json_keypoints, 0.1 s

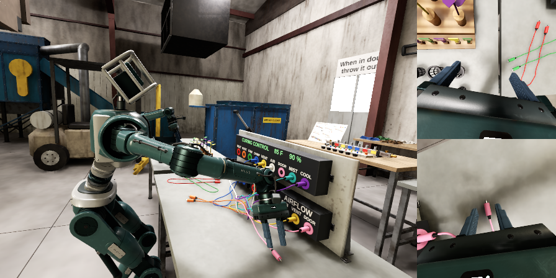R 508 -572 47, -3 -50 -86, -100 8 -1, 38. L 396 386 223, 36 -9 -93, -25 -97 0, 110. Base. Camera 77 -1038 469, 35 92 -16, 94 -35 5
{"right": {"points": [511.3, -511.8, 151.3, 536.7, -574.4, 47.9, 478.7, -569.5, 47.1]}, "left": {"points": [352.2, 397.2, 334.5, 379.0, 323.3, 222.9, 412.1, 449.0, 223.4]}, "base": [0.0, 0.0, 0.000]}

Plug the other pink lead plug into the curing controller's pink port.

{"right": {"points": [512.5, -510.8, 134.8, 537.8, -572.3, 30.8, 479.7, -567.8, 30.3]}, "left": {"points": [352.5, 397.1, 334.7, 379.4, 323.2, 223.1, 412.4, 449.0, 223.6]}}
